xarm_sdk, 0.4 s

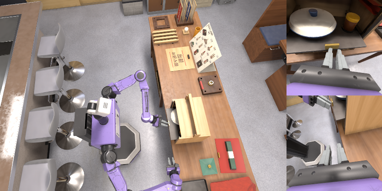R 516 -285 137, 1 77 -64, 100 -2 -1, 21. L 518 5 118, 80 -21 -56, -26 -97 0, 15. Base. Camera 349 -366 1602, 0 41 -91, 100 -8 -4
right.set_servo_cartesian([516.3, -285.3, 137.2, -179.4, -50.3, 88.4])
right.set_gripper_position(192)
left.set_servo_cartesian([517.5, 5.0, 118.1, -179.7, -55.9, -15.1])
left.set_gripper_position(139)
base.move(0.0, 0.0, 0.0)

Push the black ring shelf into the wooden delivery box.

right.set_servo_cartesian([517.1, -285.3, 136.7, -179.3, -50.3, 88.4])
left.set_servo_cartesian([575.2, 7.1, 117.9, -179.8, -55.9, -15.0])
left.set_gripper_position(141)
base.move(0.0, -0.1, 0.0)
